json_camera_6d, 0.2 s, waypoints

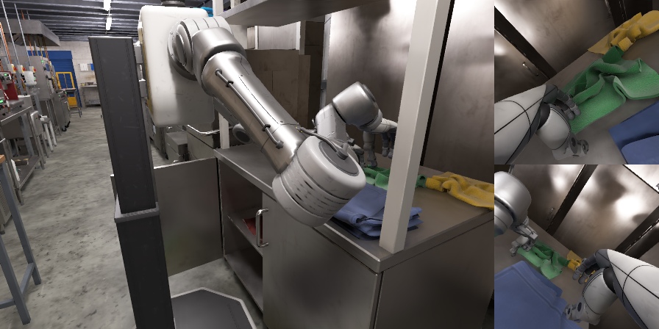R 384 -20 798, 24 86 44, 82 -43 39, 48, tips 13 19 134, 25 83 135, 7 83 135, -11 83 131. L 419 35 1106, 5 94 34, -86 21 -46, 49, tips 13 -18 134, 25 -83 135, 6 -83 135, -11 -84 131. Base. Camera 1280, -2 -95 -32
{"right": {"position": [0.384, -0.020, 0.798], "rotation": [-0.523, -0.265, 0.810, 0.817, -0.427, 0.388], "gripper": 0.048, "thumb": [0.013, 0.019, 0.134], "index": [0.025, 0.083, 0.135], "middle": [0.007, 0.083, 0.135], "ring": [-0.011, 0.083, 0.131]}, "left": {"position": [0.419, 0.035, 1.106], "rotation": [0.508, 0.269, -0.818, -0.860, 0.215, -0.463], "gripper": 0.049, "thumb": [0.013, -0.018, 0.134], "index": [0.025, -0.083, 0.135], "middle": [0.006, -0.083, 0.135], "ring": [-0.011, -0.084, 0.131]}, "base": [0.000, 0.000, 0.000]}

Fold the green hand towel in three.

{"right": {"position": [0.383, -0.020, 0.797], "rotation": [-0.525, -0.264, 0.809, 0.815, -0.430, 0.388], "gripper": 0.048, "thumb": [0.013, 0.018, 0.134], "index": [0.025, 0.083, 0.135], "middle": [0.007, 0.084, 0.135], "ring": [-0.011, 0.082, 0.132]}, "left": {"position": [0.419, 0.039, 1.107], "rotation": [0.512, 0.271, -0.815, -0.857, 0.222, -0.465], "gripper": 0.048, "thumb": [0.013, -0.019, 0.134], "index": [0.025, -0.083, 0.135], "middle": [0.006, -0.083, 0.135], "ring": [-0.011, -0.084, 0.131]}, "base": [0.001, 0.000, -0.001]}
